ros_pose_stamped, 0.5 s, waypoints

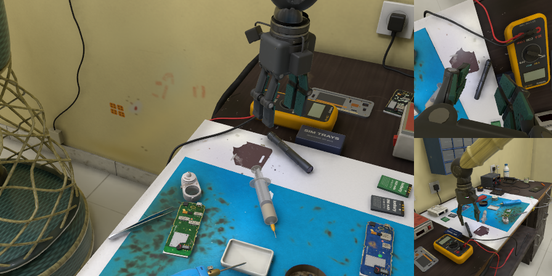R 892 36 101, 0 -1 -100, 57 82 -1, 61. Camera 1072 -665 570, -34 72 -60, 91 42 0
pose: {position: {x: 0.8924, y: 0.0355, z: 0.1007}, orientation: {x: -0.297, y: -0.955, z: 0.004, w: 0.001}}
gripper: {position: 0.0606}

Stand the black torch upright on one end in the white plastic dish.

pose: {position: {x: 0.8942, y: 0.0371, z: 0.0888}, orientation: {x: -0.296, y: -0.955, z: 0.004, w: 0.000}}
gripper: {position: 0.0356}
